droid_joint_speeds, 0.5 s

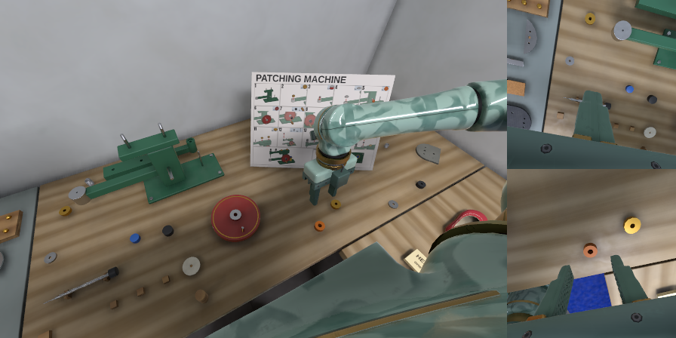R joints 82 73 -102 126 107 -93 83, 306 -320 118, -16 -1 -99, 0 -100 0, 48. L joints 99 60 -90 106 118 -104 79, 489 311 272, 16 0 -99, 0 -100 0, 0. Torso joints 373. Base. Head -26 52. Camera 122 -33 602, 55 -27 -79, -44 -90 0

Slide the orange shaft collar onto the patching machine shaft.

[-0.27, -0.17, -0.19, -0.22, -0.26, 0.31, -0.12, 0.57, 0.21, 0.37, 0.06, 0.40, 0.22, -0.19, 0.13, 1.00, 0.002, 0.000, 0.000, 0.000, 0.00, 0.00]
